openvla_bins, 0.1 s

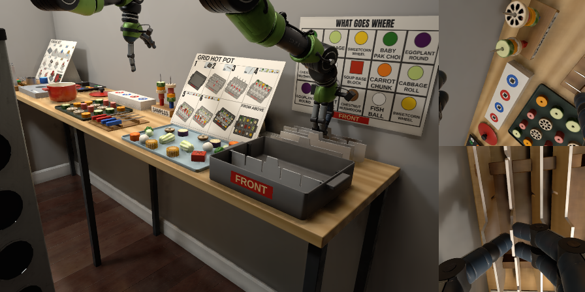R 315 -53 994, 3 92 39, -66 31 -68, 0, tips 0 -7 145, 12 8 146, -12 8 146. L -309 -361 1310, 15 61 78, -36 76 -53, 126, tips 0 75 145, 12 -74 147, -12 -74 147. Base. Camera 369, 1 -94 -35

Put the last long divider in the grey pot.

128 122 125 128 128 128 0 128 128 128 128 128 128 128 128 128 128 128 128 128 128 128 255 128 128 128 128 128 128 128 128 128 128 128 128
